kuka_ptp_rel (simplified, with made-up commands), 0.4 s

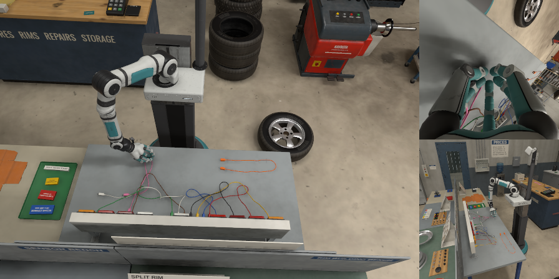R joints 38 66 111 -141 -41 39, 354 -94 872, -11 61 -79, 46 73 50, 16, tips 0 -16 147, 15 -5 147, 10 13 146, -9 13 146, -16 -2 147. Torso joints 895. Base. Camera 1194 247 2393, -55 1 -84, -4 100 4

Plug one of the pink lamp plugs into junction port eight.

PTP_REL {A1 0.18, A2 0.01, A3 0.28, A4 0.04, A5 0.22, A6 -0.30}
GRIP(16.7)
SET_little({little_x 1.0, little_y -2.8, little_z -0.3})
